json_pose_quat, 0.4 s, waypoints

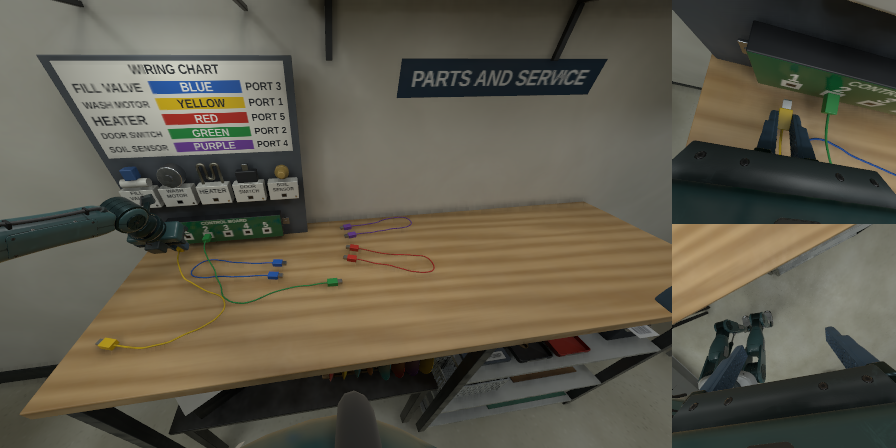R 270 -375 303, 0 0 -100, 0 -100 0, 110. L 573 494 53, 49 11 -86, 21 -98 -1, 17. Base. Head 4 36. Camera 117 6 490, 81 6 -59, 7 -100 0
{"right": {"position": [0.270, -0.375, 0.303], "rotation": [0.000, 1.000, 0.000, 0.000], "gripper": 0.110}, "left": {"position": [0.573, 0.494, 0.053], "rotation": [0.032, -0.959, -0.100, -0.261], "gripper": 0.017}, "base": [0.000, 0.000, 0.000], "head": [0.070, 0.629]}

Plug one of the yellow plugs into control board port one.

{"left": {"position": [0.587, 0.497, 0.054], "rotation": [0.027, -0.960, -0.097, -0.261], "gripper": 0.000}}
